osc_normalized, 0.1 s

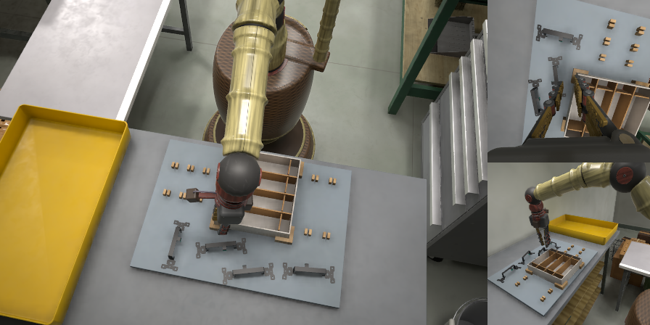R 709 136 934, 4 -15 -99, -91 -40 2, 24. Base. Camera 1030 310 1935, -44 -16 -88, -36 93 0

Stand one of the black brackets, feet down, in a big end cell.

[0.066, -0.014, -0.020, 0.064, 0.017, 0.023, 0.64, 0.000, 0.000, 0.000]
